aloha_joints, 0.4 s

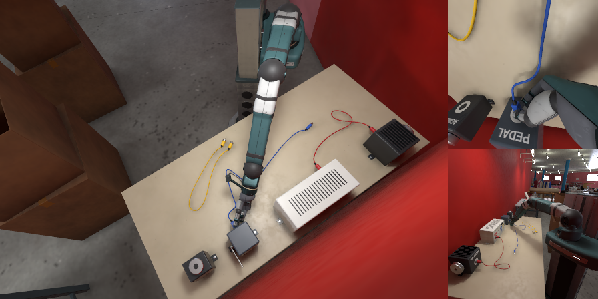R joints 98 78 57 -8 -172, -73 -814 850, -22 -98 1, 11 -3 -99, 0, tips 17 36 124, 17 57 125, 6 45 63. Torso joints 668. Base. Camera -5 -950 1844, -15 42 -90, 99 14 -10
[1.708, 1.360, 0.988, -0.141, -2.998, 0.00, 0.017, 0.036, 0.124, 0.017, 0.057, 0.125, 0.006, 0.045, 0.063, 0.668, 0.000, 0.000, 0.000]

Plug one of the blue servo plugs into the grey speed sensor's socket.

[1.713, 1.346, 1.015, -0.164, -2.998, 0.00, 0.019, 0.065, 0.111, 0.021, 0.031, 0.112, 0.006, 0.045, 0.063, 0.668, 0.000, 0.000, 0.002]
